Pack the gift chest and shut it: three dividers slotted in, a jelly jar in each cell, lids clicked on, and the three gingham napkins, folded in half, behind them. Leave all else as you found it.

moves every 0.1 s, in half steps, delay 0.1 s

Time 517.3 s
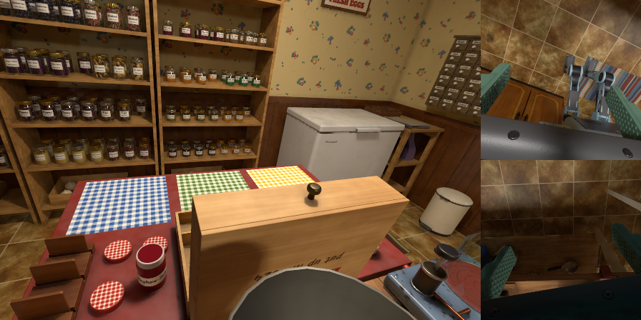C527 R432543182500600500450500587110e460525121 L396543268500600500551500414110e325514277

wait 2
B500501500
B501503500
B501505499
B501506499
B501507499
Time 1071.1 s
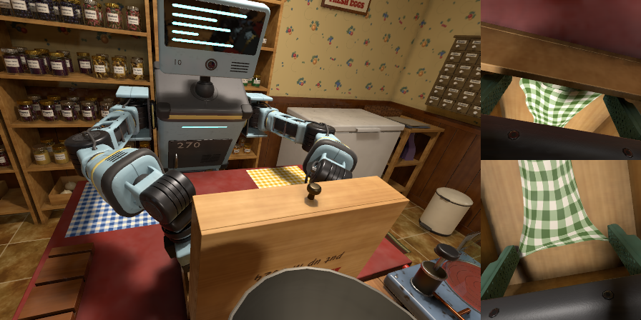C527 R491618337529595510533500406102e417574379 L540617355470595489532499405105e575569436

L501508501503498500500
R500506497 L500506500
hold
R500504500
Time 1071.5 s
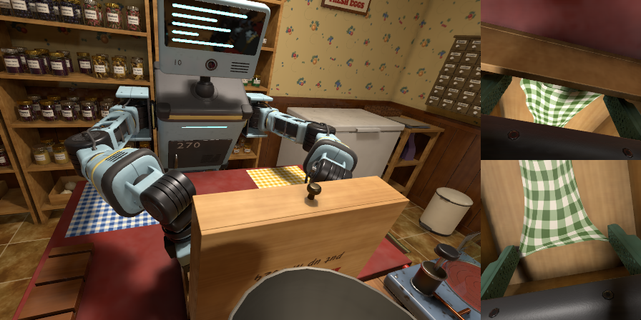C527 R491618337529595510534500406102e417573379 L541617355471595489533499405105e575569436

L499506499
hold
R501504499
L499506501
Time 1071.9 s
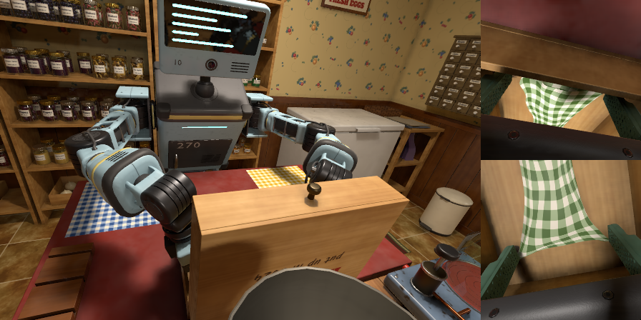C527 R491618337528595510533500406102e417573379 L540617355471595489533499406105e575569436

hold
R500504500
L499504501
R500502500
R500500500 L500502500
R500498500 L500500500
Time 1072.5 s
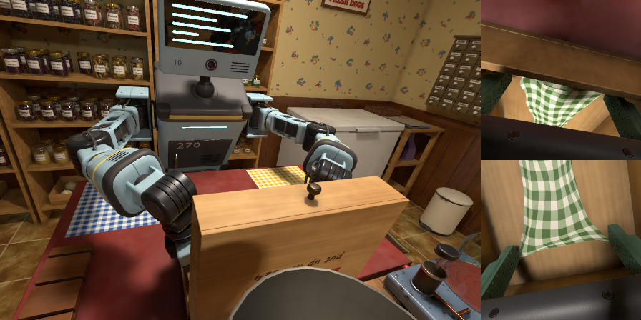C527 R492618337528595510533500406102e417573379 L540617355471595489533499406105e575569436

L499498501
R500496500 L499498501500500500500
R500488500 L500490500
R500474500 L500474500
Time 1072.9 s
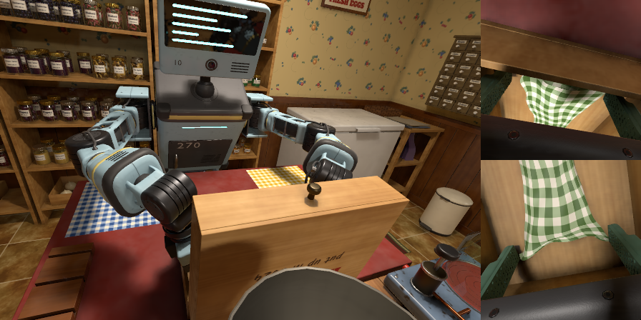C527 R491617337528595510534500406103e417573379 L540617355471595490533500406105e575569436

R500464500 L499462499
R500460500 L499460499
R500468500 L500468500
R500486500
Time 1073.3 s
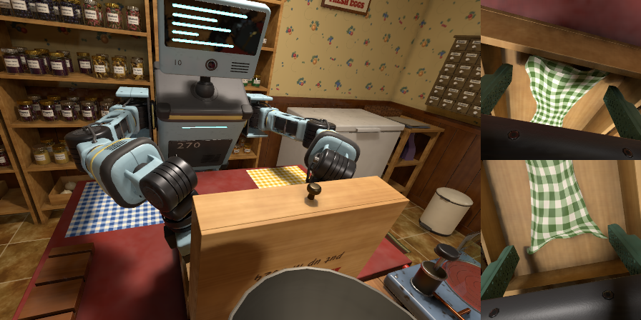C527 R492609337528595510533500406103e418569380 L540609355471595490533500406105e574565435

hold
hold
L500500500
hold
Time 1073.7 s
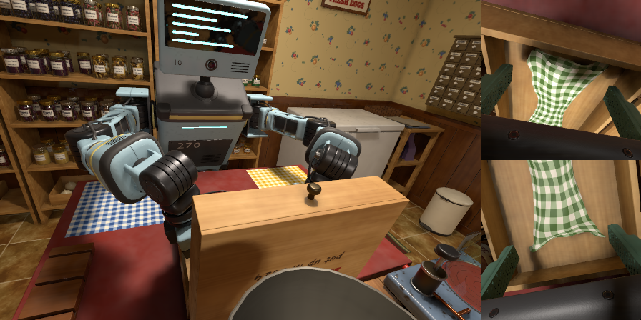C527 R492608337528595510533500406103e418568380 L540608355471595490533500406105e574564435

hold
R499502499
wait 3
R499486501497498500460 L501486501500504497460
R494468503497494500460 L502470504498508496460
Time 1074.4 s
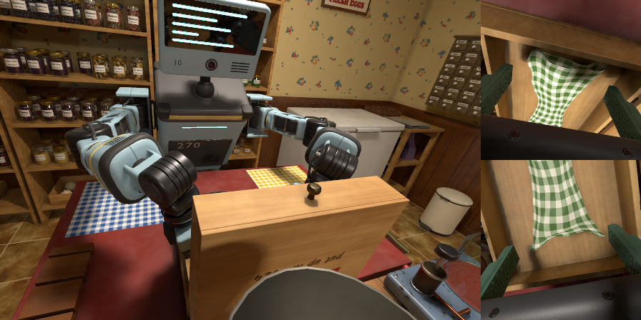C527 R491609337528595510533500406103e418568380 L540608355471595490533500406105e574564435

R490448505496488502460 L502450507498512496460
R489436506493484505460 L503436511498516493460
R484430515492480506460 L496428519498520490460
R474434528492478506468 L487434532497524489468
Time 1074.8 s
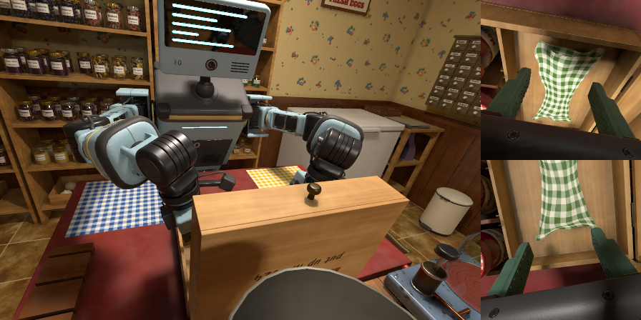C527 R490598338526596509541497409060e418563380 L541597356474596491524498403059e573559435

R459454544492476506500 L469456548498526490500
R449474561493474505500 L456476563498526490500
R442486572493472505500 L446488570497526492500
R439490575493472505500 L442492574498526493500e522484523
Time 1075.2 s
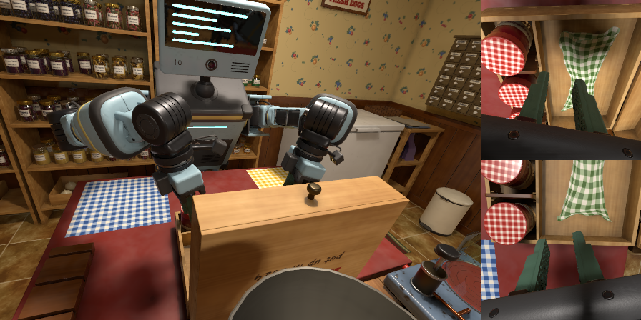C527 R481588347521598507557494418028e408558380 L535587366480598493505494400027e575553439

R439492575495474506500 L441492576498526493500
R438496573495474506500 L442494574500526492500
R438506570495476506500e433500514 L439504572500524492500
R435516568496480507500 L438514568500520494500
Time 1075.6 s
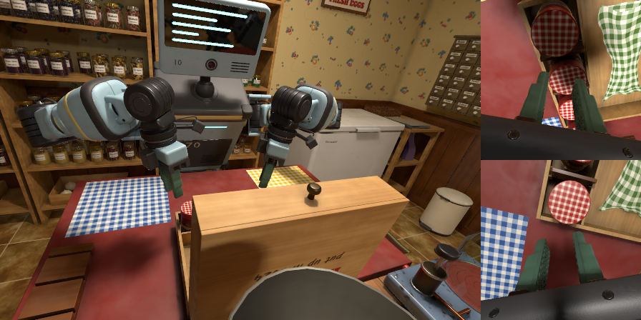C527 R468586363516599504573491432028e391559382 L522585383486599495485493401027e579550443

R432526562497484506500 L435524565501516496500
R432534559499486504500 L434532562501514496500
R430538558500488506500 L433536558501512496500e480500484
R430538558500488506500 L433536558501512496500e474496481
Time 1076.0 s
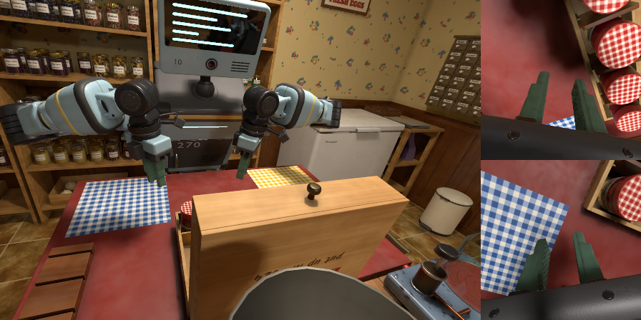C527 R453591377511599503582492443028e376561386 L508590397490599496471493404027e578549442

R430538558499488504500 L434534559501512496500e467496477
R434536556499488504500 L436532558501512496500e465498476
R440534550499488504500 L441532555503512497500e462500476
R445530545499490504500 L448528547503510497500
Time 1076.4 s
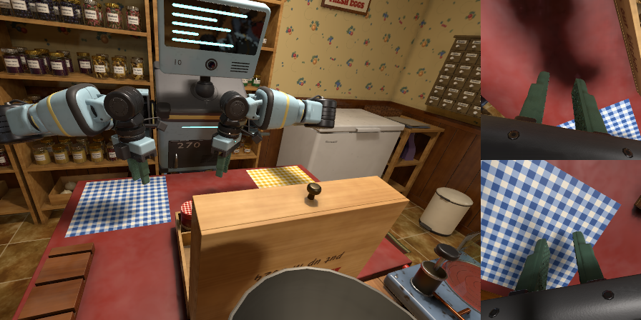C527 R438599390508600502587494451028e361566394 L494598410493600497462495408027e571548437

R457522534500494503500 L462520535501508499500
R474514522501496501500 L474512522501504499500
R489506512 L488508510500502500500
R497502503
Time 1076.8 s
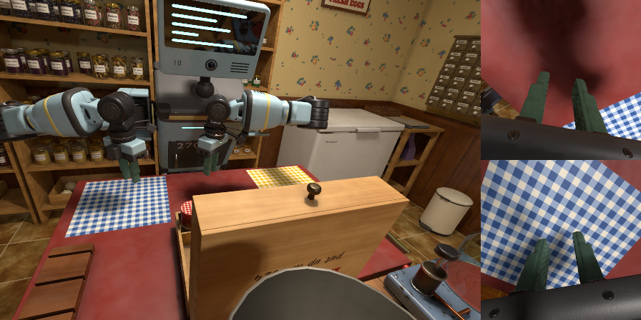C527 R429604398506600502590495456028e352568400 L485603418495600498457496410027e564548433

hold
hold
hold
hold
B499498500
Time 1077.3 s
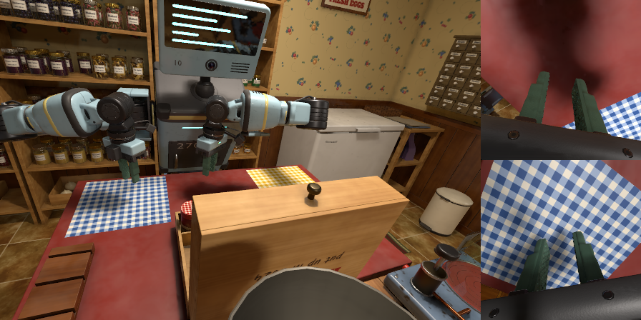C527 R428604399506600502590496456028e351568401 L484603418495600498456496410027e564548433

B495494500
R497500500 B490487500
B485480500
B481475500
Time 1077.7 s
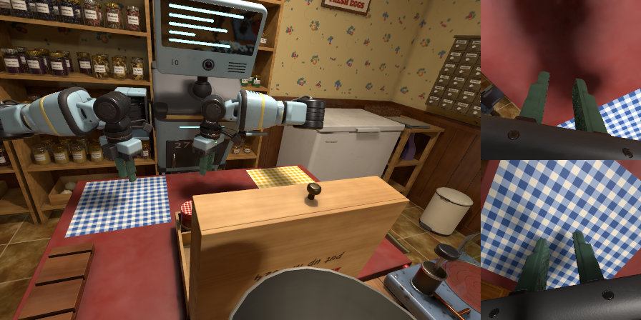C527 R424604400505600502590496456028e348568402 L480603420494600498457496410027e561548434

B478471500
B477468500
B476467501
B475468501
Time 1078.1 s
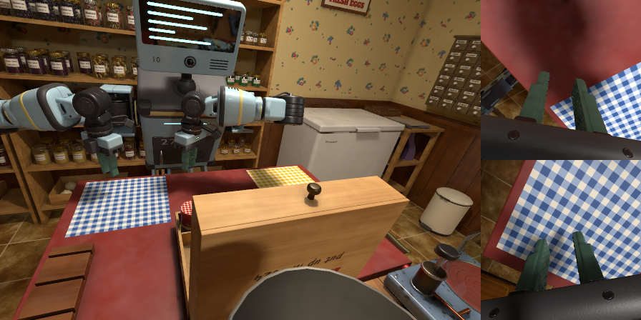C527 R408604405506600502590496456028e333568407 L464603425495600498457496410027e546548439

B476469500
B479472500
L500500500 B483476500
B487481500
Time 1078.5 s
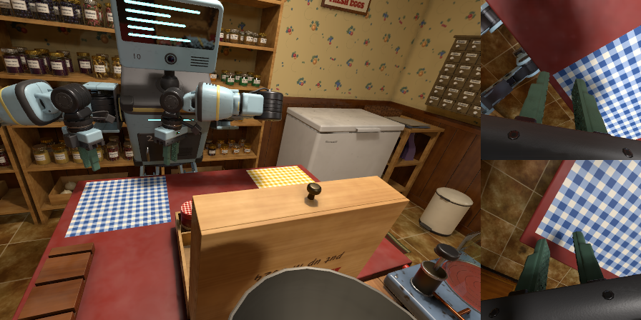C527 R392604410506600502590496456028e317568412 L448603430495600498457496410027e529548444

B491488500
B496495500
hold
hold
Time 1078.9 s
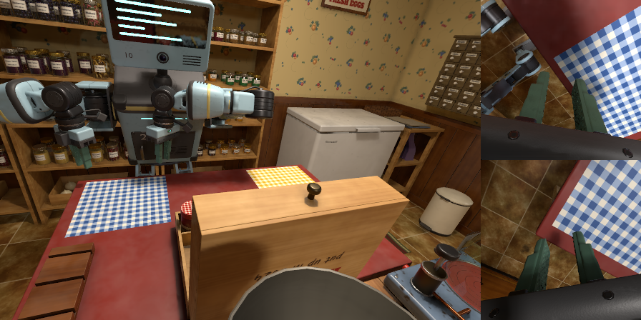C527 R387604412506600502590496456028e310568414 L443603432495600498457496410027e522548446

hold
hold
R499508501 L497504500
R500520500499500501500 L497510500499500501500
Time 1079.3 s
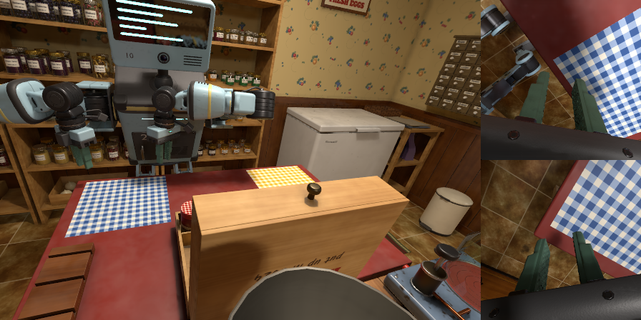C527 R387604412506600502590496456028e310568414 L443603432495600498457496410027e523548446

R499532501496500502500 L496518499
R497542503496500502500 L494522500496500502500
R496548502496500502500 L493524502
R497546500496500502500 L493522502497500503500
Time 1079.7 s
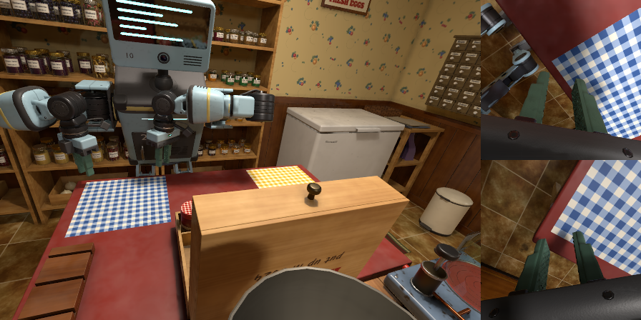C527 R387613412504600499590496456028e309572415 L442608432494600496457493410027e522551445

R497536500 L494518500
R500524500 L496514499497500500500
hold
hold
